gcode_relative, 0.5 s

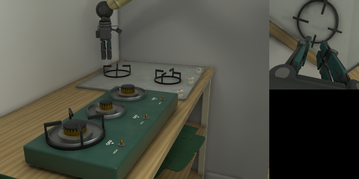R 885 -567 108, 0 0 -100, -15 99 0, 25. Camera 545 884 417, 13 -94 -32, -99 -13 -1

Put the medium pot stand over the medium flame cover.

G91 G1 X1.1 Y-1.7 Z-39.0
